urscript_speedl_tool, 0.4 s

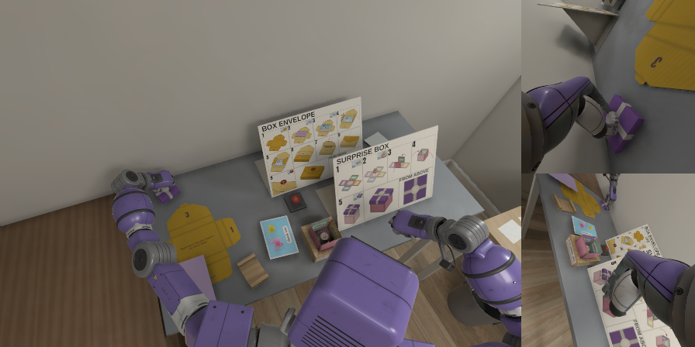R 419 874 385, 16 96 24, -85 1 52, 0, tips 21 44 80, 18 48 125, 6 43 75, -10 40 66. L -366 1042 644, -17 93 33, -89 0 -45, 15, tips 15 -23 125, 16 -61 126, 7 -44 66, -10 -41 58. Base. Camera 1080, 0 83 56, 100 0 0

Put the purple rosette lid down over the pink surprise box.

speedl(in_tool([0.000, 0.000, 0.000, 0.00, 0.00, 0.00]), a=5) # right
rq_move(255) # right
set_thumb([0.000, 0.000, 0.000]) # right
set_index([0.000, 0.000, 0.000]) # right
set_middle([0.000, 0.000, 0.000]) # right
set_ring([0.000, 0.000, 0.000]) # right
speedl(in_tool([-0.055, -0.013, -0.181, 0.01, -0.01, 0.03]), a=5) # left
rq_move(253) # left
set_thumb([0.000, 0.021, 0.007]) # left
set_index([-0.004, -0.021, 0.009]) # left
set_middle([0.000, 0.000, -0.006]) # left
set_ring([0.000, -0.004, -0.001]) # left
set_base([0.000, 0.000, 0.000])
